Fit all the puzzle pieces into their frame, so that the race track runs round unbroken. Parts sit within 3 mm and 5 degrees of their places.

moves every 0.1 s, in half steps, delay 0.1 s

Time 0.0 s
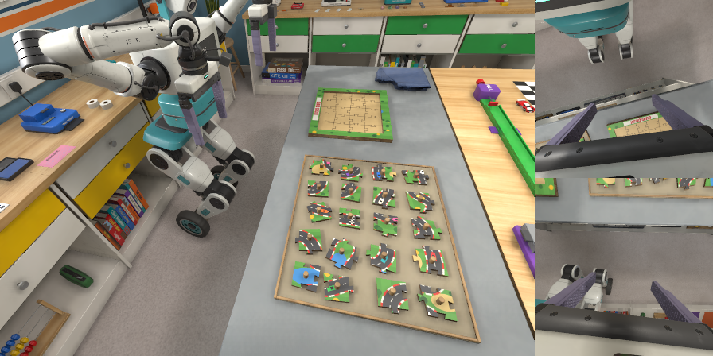C545 R450611414500600500464500407128e376546398 L491598505500600500536500593128e491542579

hold
B500500498
B500500493
B500500485
B500500477
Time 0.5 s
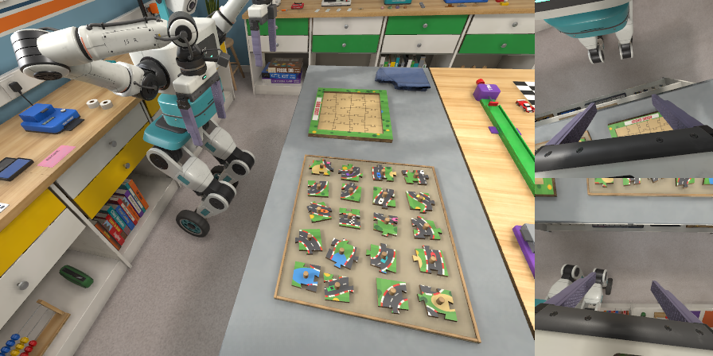C545 R448611413500600500463500407128e375546398 L490598504500600500537500593128e491542578

B500500470
R498500500 B500500463
L500500498 B500500457
B500500451
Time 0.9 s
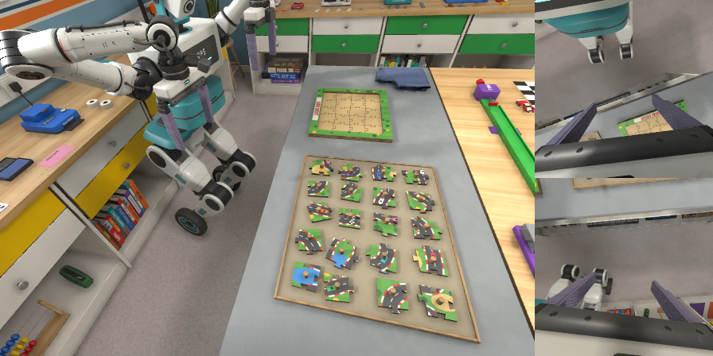C545 R437611409500600500453500412128e364546400 L488598494500600500547500589128e496542570

B500500445
B500500439
R498500500 L498500500 B500500434
B500500431
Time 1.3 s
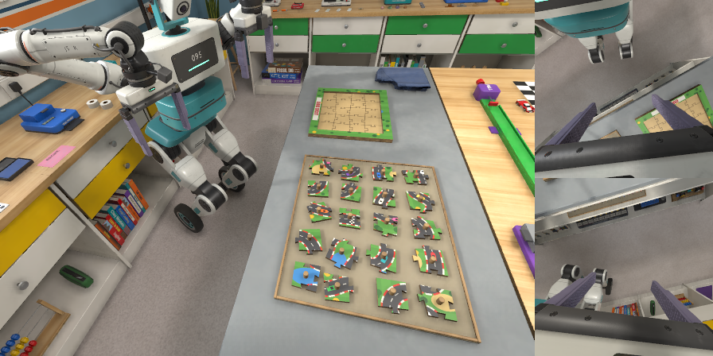C545 R416611404500600500438500421128e344546408 L483598478500600500562500579128e503542552

B500500427
B500500424
B500500422
B500500421
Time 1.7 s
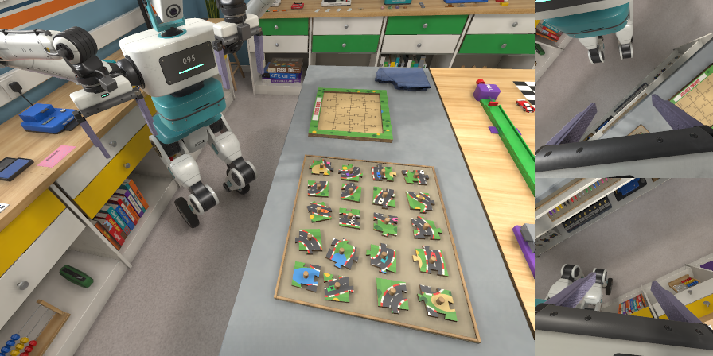C545 R389611403500600500422500437128e320546423 L471598460500600500578500563128e508542528

B500500419
B500500419
B500500420
B500500421
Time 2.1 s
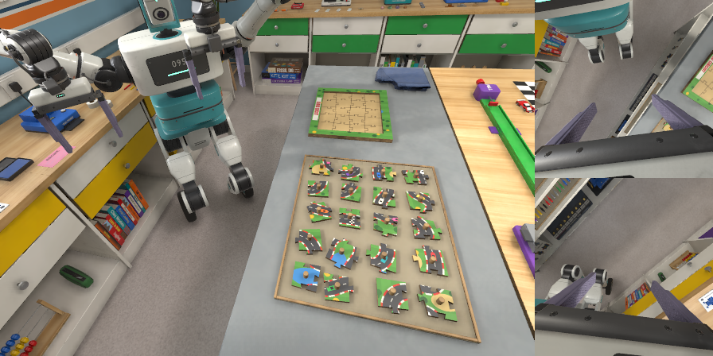C545 R364611408500600500410500456128e299546446 L456598446500600500590500544128e507542500

B500500422
B500500425
B500500429
B500500432
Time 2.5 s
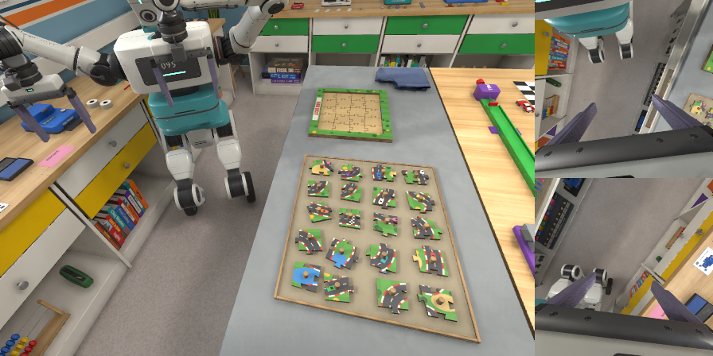C545 R335611421500600500402500482128e284546472 L434598433500600500598500518128e499542474

B500500436
B500500442
B500500447
B500500453
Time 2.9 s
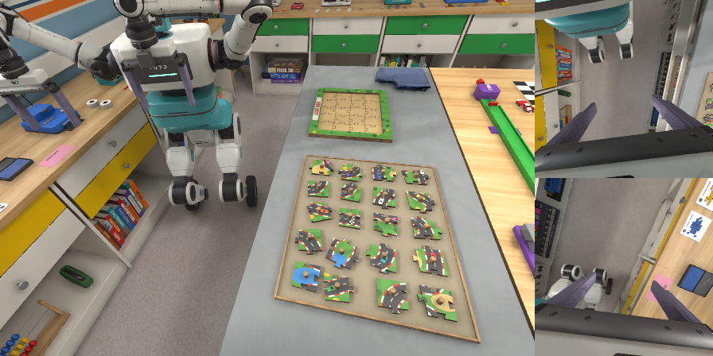C545 R318611435500600500400500501128e277546496 L417598428500600500600500499128e488542455

R500500498 B500500459
B500500466
B500500473
L502500500 B500500480
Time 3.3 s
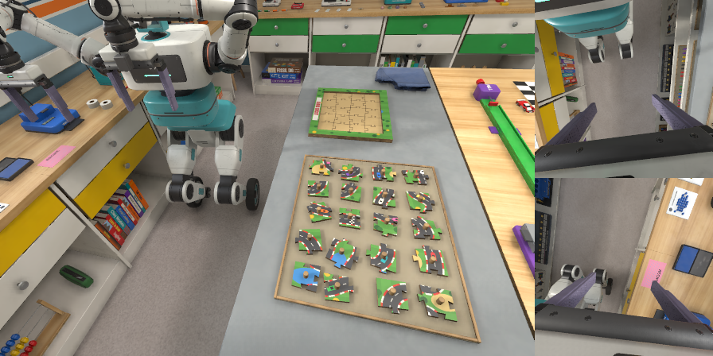C545 R308611445500600500401500513128e275546512 L406598426500600500599500487128e479542444

B500500488
R502500498
B504500504
B512500513
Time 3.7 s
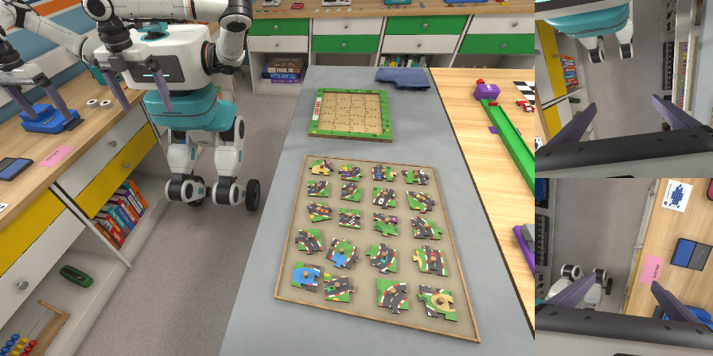C545 R306611448500600500401500516128e275546517 L403598426500600500599500484128e476542441

B522500524
L503502496 B532501534
B540502543
B547502551
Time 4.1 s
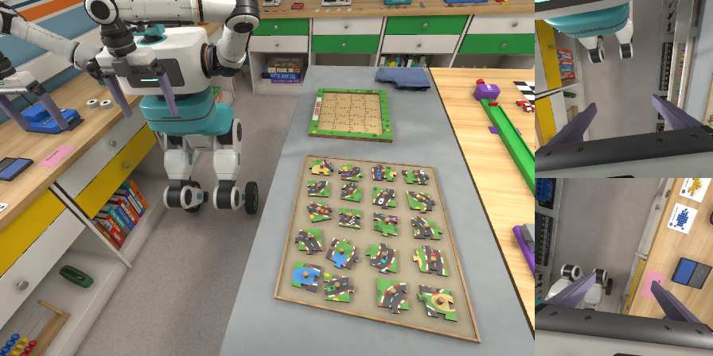C545 R311611429500600500400500508128e274546499 L410598416500600500600500492128e480543438

R502500498 B554503557
B559503563
B562504568
B565504571
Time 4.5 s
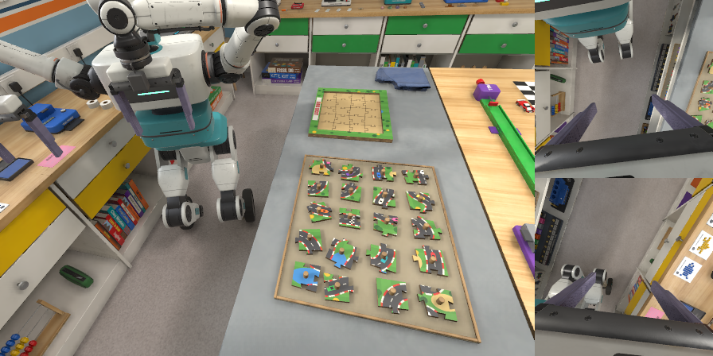C545 R328611390500600500401500489128e278546454 L427598395500600500599500511128e491543430

B567505572
B566505572
L502500500 B565504571
B562504568
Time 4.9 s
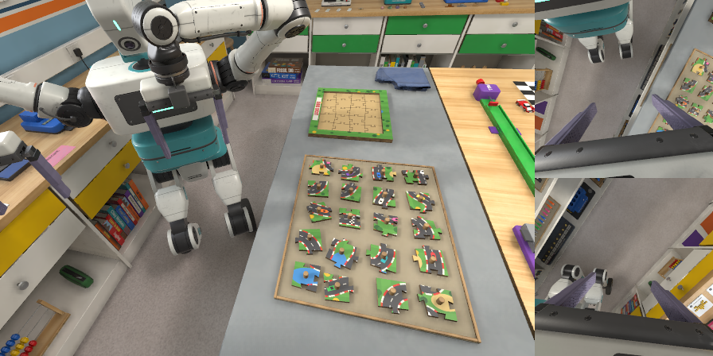C545 R357611347500600500406500467128e294545399 L453598374500600500594500533128e507543423

B558504563
B553503557
B547502551
B539502543
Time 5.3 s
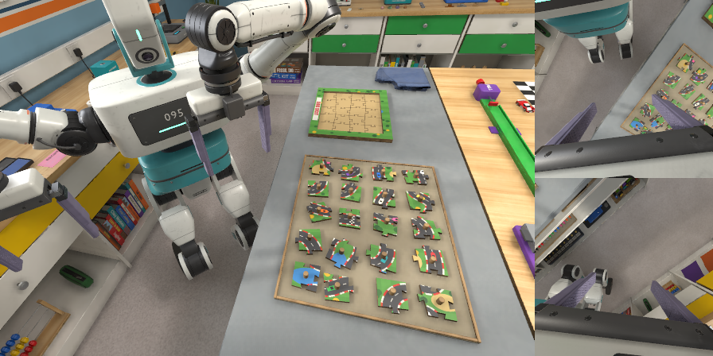C545 R389611317500600500414500450128e319545354 L478598362500600500586500550128e523543420

B531501534
L498498502 B522500524
B512500514
R496500501
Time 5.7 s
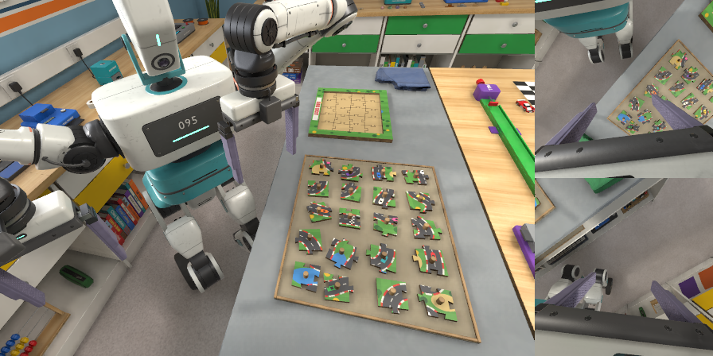C545 R406611305500600500418500442128e336545332 L490598358500600500582500558128e531543420

hold
L498500500
hold
hold
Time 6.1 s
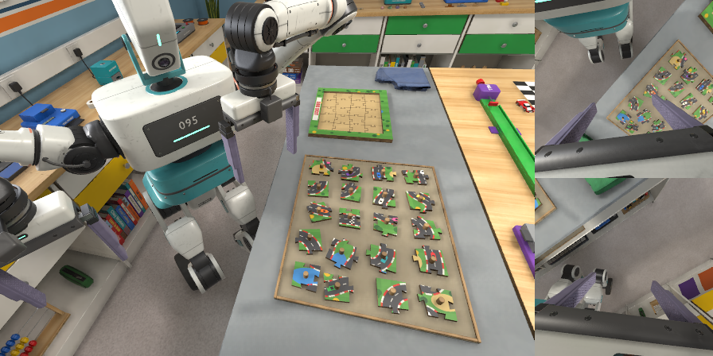C545 R407611305500600500419500442128e336546331 L491598358500600500581500558128e532543420

hold
L518498519500494500500
L537498539500488500500
L558496560500484500500
L575494575500478500500e538518590
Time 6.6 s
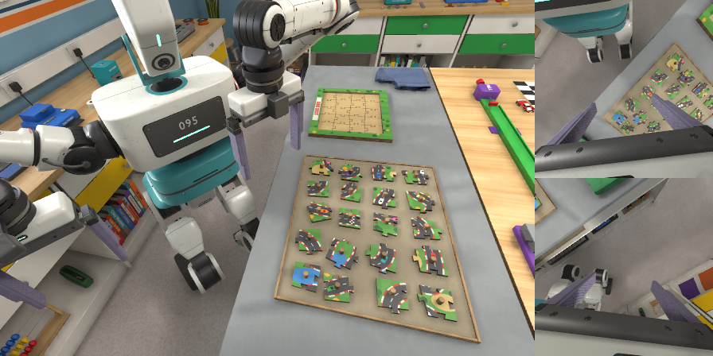C545 R407611304500600500419500441128e336546331 L495598362500600500578500562128e535544425

L580492583500476500500e533524597
L579492585502476500500e530532595
L580494583502476500500e524538590
L580494581502476498500e519542585
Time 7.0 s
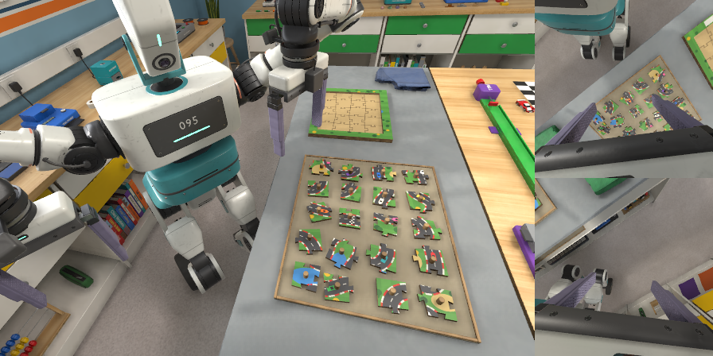C545 R407611305500600500419500441128e337546331 L512596380499600499566501575128e543550446

L580494583502476498500e513548581
L578492583502476498500e508548576
L566494578502478498500e497532570
L552494566502482498500e481508568
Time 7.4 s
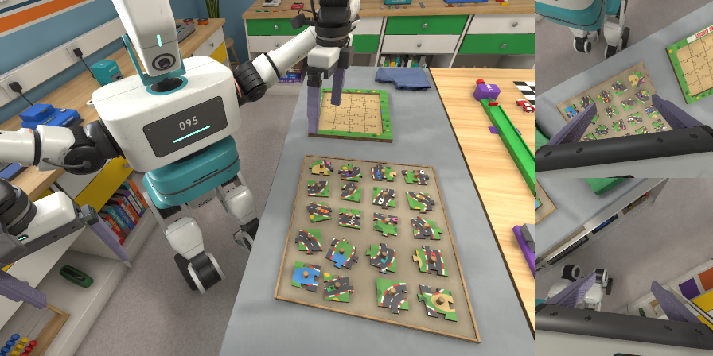C545 R407611305500600500419500441128e336546331 L530595398500600499551501586128e546560464

L538496550502488498500e477498553
L526496534500492498500e481496534
L514498518e489496519
L507498509502498500500e495494507
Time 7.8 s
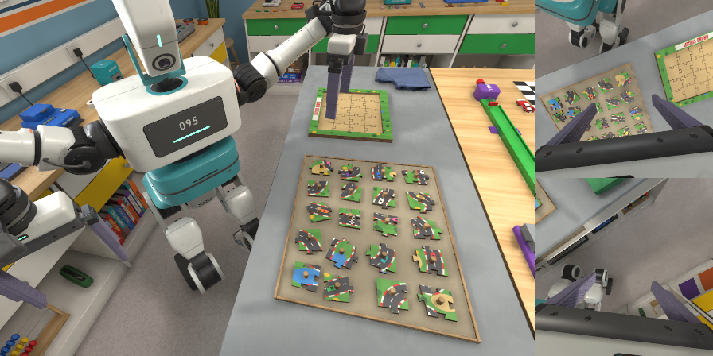C545 R407611305500600500419500442128e337546331 L538594409500600499543501591128e542562477

L504500503502498500500
hold
hold
L497510477500500500460e506498483
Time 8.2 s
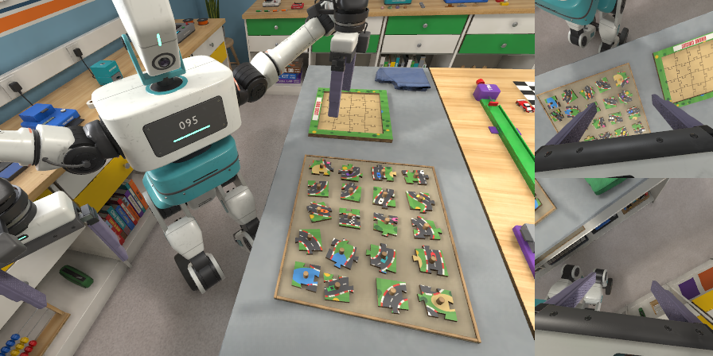C545 R407611304500600500419500441128e337546331 L539594411500600500541500591128e541561478

L497524451500500500460e515496464
L494540425500500500460e515486446
L493550406
L492558396498500500460
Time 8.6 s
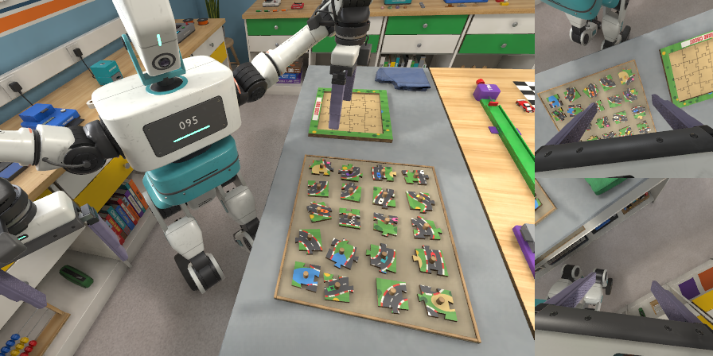C545 R407611305500600500419500441128e337546331 L539599401500600501541499591120e544559470

L492562394498500500460
L492566396498500500460
L492570396498500500473e500488409
L494572394e497494405
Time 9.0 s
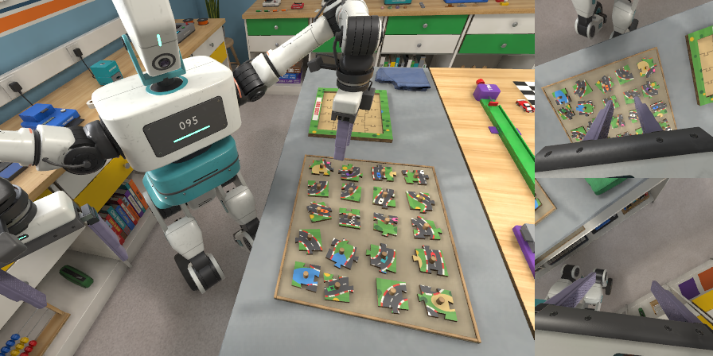C545 R407611305500600500419500441128e337546331 L537611381500600501541499591048e545554451

L494574394e495506402
L492580394e493518400
L494580396e487526399
L494572408e486530411
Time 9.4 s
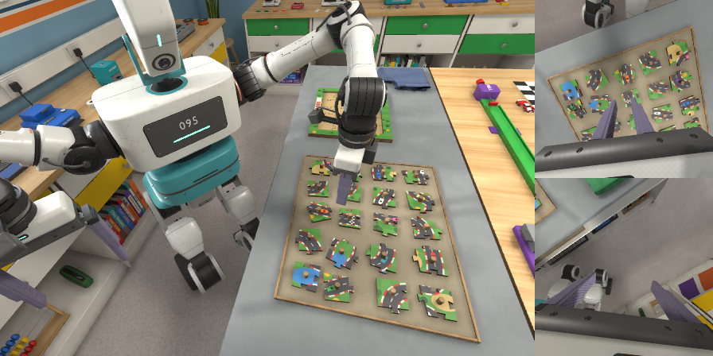C545 R407611305500600500419500441128e337546331 L535630355500600502541499591032e544555428

L494562423e486532427
L498546443e487524448
L499532462
L501518478
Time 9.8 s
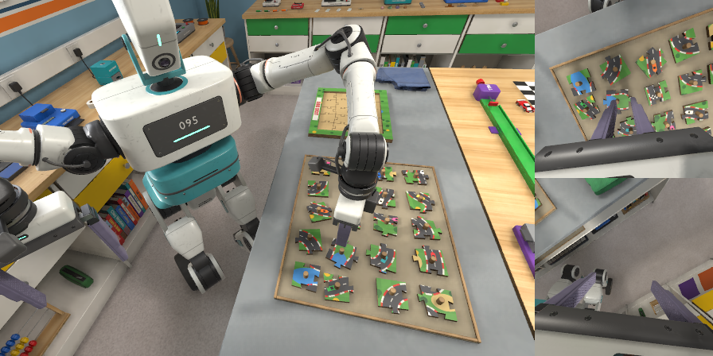C545 R407611304500600500419500441128e337546331 L533644338500600501541499591032e540562411

L499508490
L501502496
hold
hold
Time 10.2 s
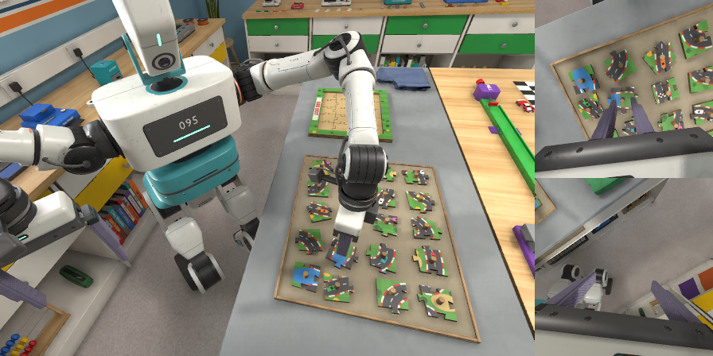C545 R407611305500600500419500441128e337546331 L533647335500600501541500591032e539564408

L499518496498500500500
L495534493
L497532495
L500520498498500500468
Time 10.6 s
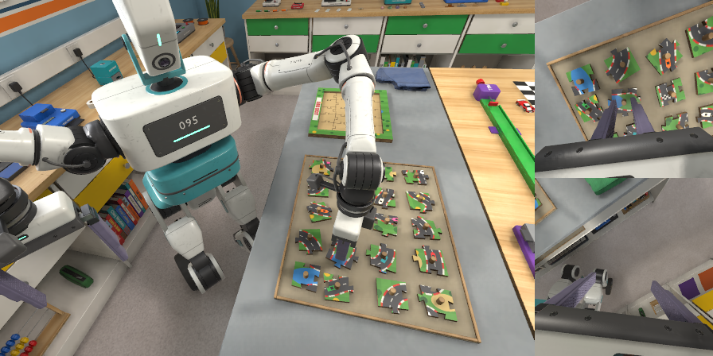C545 R407611305500600500419500441128e337546331 L533651334500600500541500591032e540565407

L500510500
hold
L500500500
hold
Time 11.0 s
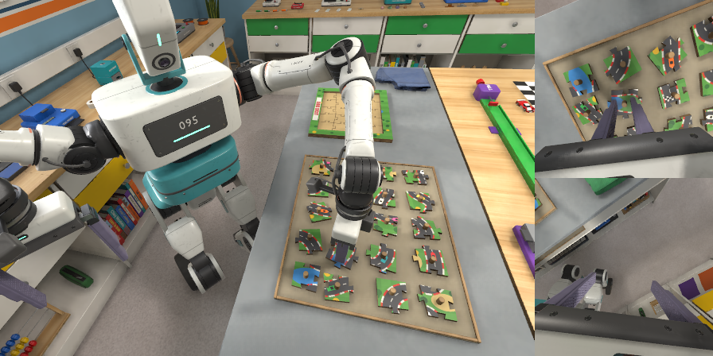C545 R407611305500600500419500441128e337546331 L533653334500600499541501591019e540567407

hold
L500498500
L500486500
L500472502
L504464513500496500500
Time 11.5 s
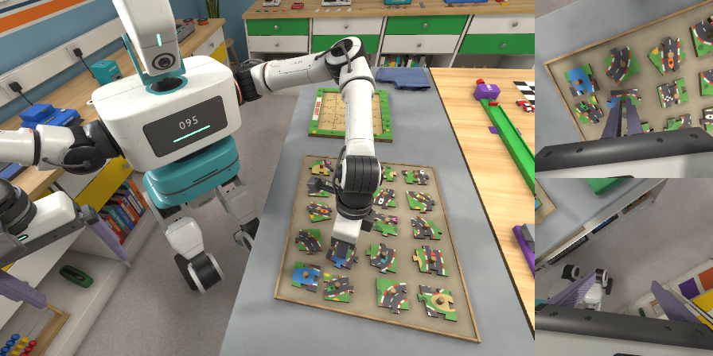C545 R407611304500600500419500441128e337546331 L533652334500600499541501591010e540566407

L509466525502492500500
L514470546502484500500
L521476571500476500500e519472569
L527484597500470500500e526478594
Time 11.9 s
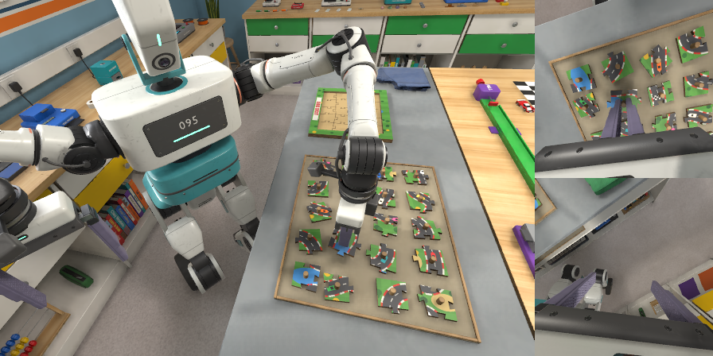C545 R407611304500600500419500441128e337546331 L535645340500600499534500594012e542562413

L533492613502464500500e536506610
L535496618502462500500e535522618
L535498618502460500500e528538623
L536500620502460500500e518548623
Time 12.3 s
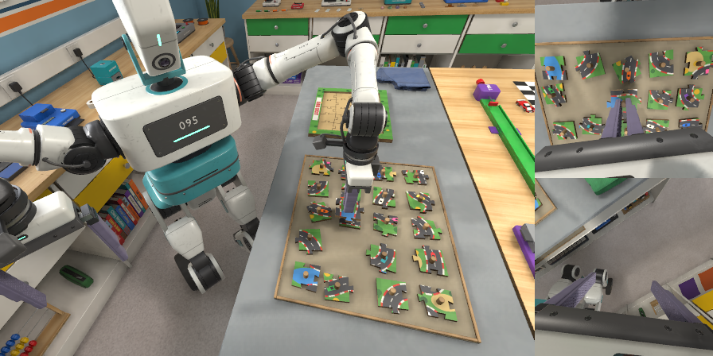C545 R407611304500600500419500441128e336546331 L541642363501600499509501600010e549562438

L536502620502460500500e508560622
L536500622502460500500
L538500622504462501500
L536502622504462501500
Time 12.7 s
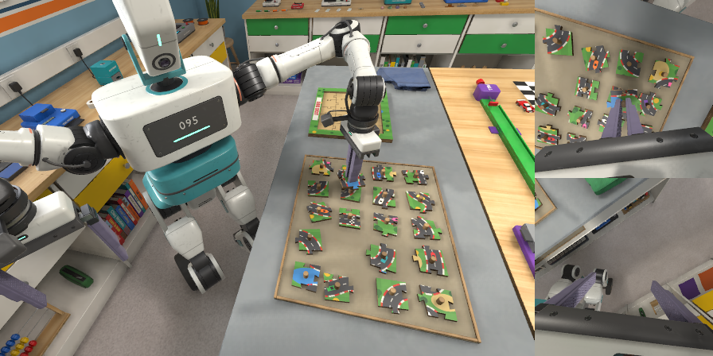C545 R407611305500600500419500441128e336546331 L549642390501600498478502598010e551575466

L536502622504460501500
L538500620502460498500
L538500620502460498500
L536500622504460501500e445568563
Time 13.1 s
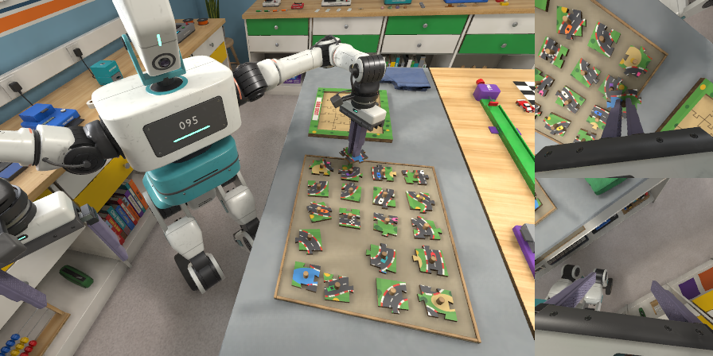C545 R407611305500600500419500441128e336546331 L556642413500600499453501588010e542593489

L536500622504460501500e442540559
L538500624504462501500e437514560
L538500624504460501500e436498558
L536500622504460501500e438480552
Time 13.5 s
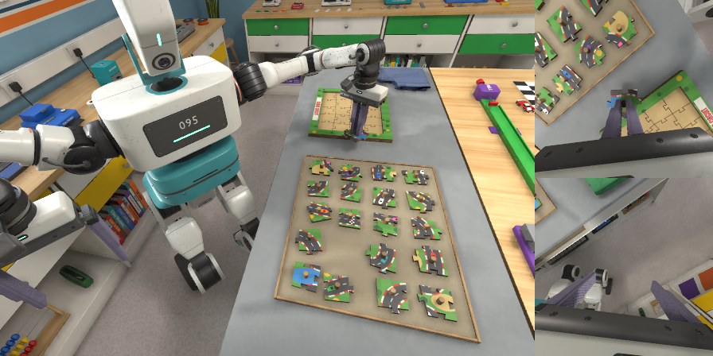C545 R407611305500600500419500442128e336546331 L565642443500600499427501568010e529604503

L538500622502460500500e441466545
L538498622502462498500e444454539
L536500620502462498500e449442533
Re502502500 L532502607502466498500e461440521
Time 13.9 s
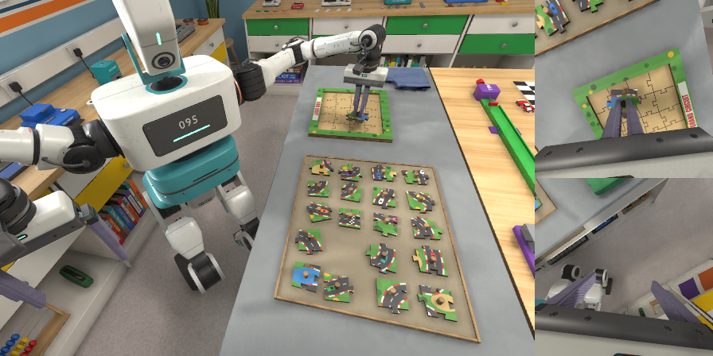C545 R407611305500600500419500441128e337545331 L573643470500600499409500542010e516598513

L528506589502472498500e472454512
L521514567502478498500
L514520546502484498500
L507524525502492500500
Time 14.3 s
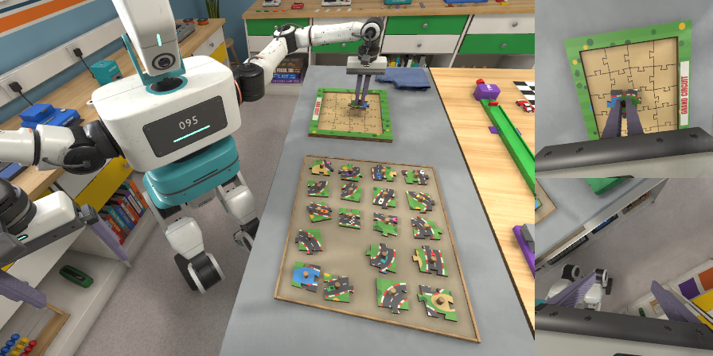C545 R407611305500600500419500441128e337546331 L579644490500600500402500521010e509588516

L503524510500498500500
L502518502
L500512500
hold
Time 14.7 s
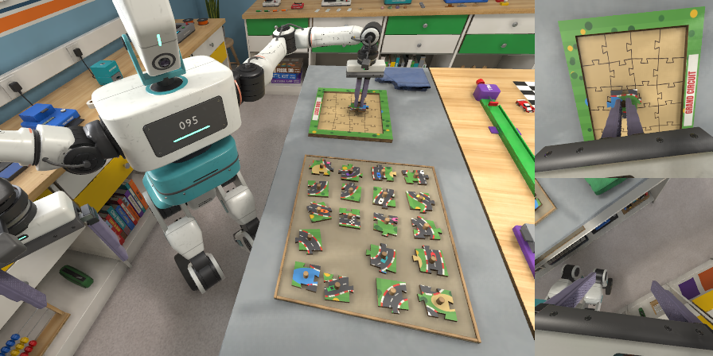C545 R407611305500600500419500441128e337546331 L580649493501600501402500517010e509589517

hold
hold
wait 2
L501500496
L501500492
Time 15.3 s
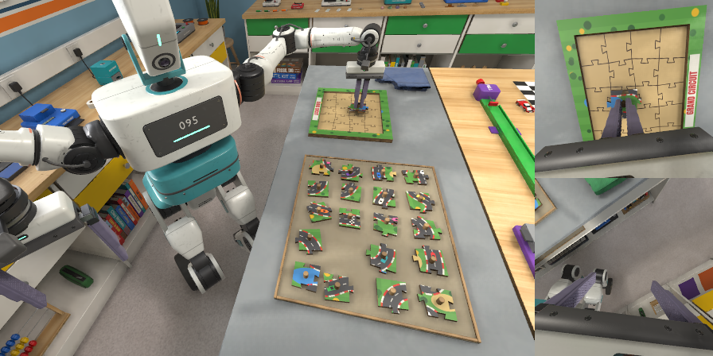C545 R407611305500600500419500441128e337546331 L580650493501600501402500518010e508589517

hold
L500502498
L500506500
L500510500
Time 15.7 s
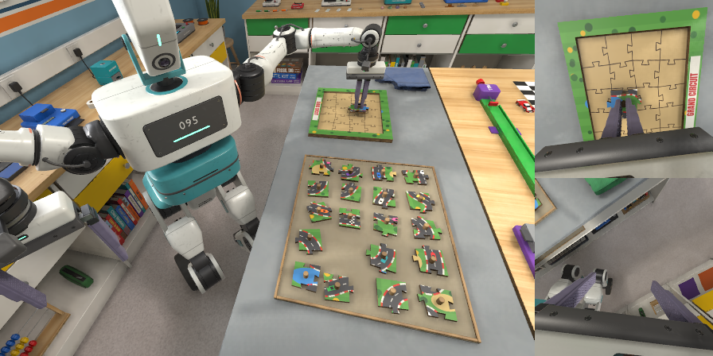C545 R407611305500600500419500441128e337546331 L580650492501600501402500518010e509589517

L500514500
L500516500
hold
hold
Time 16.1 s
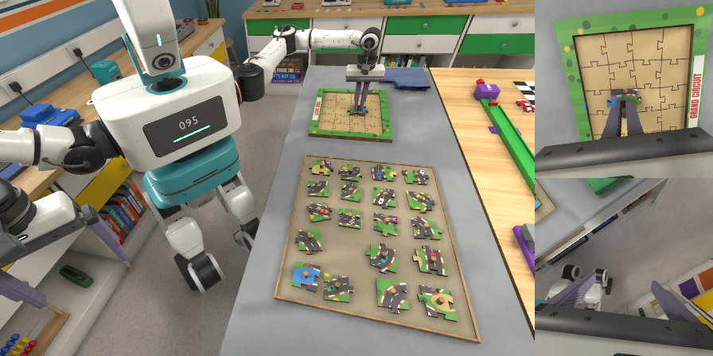C545 R407611305500600500419500441128e337546331 L580653492500600501402500518010e509589517

hold
L500504500500500500522
hold
hold
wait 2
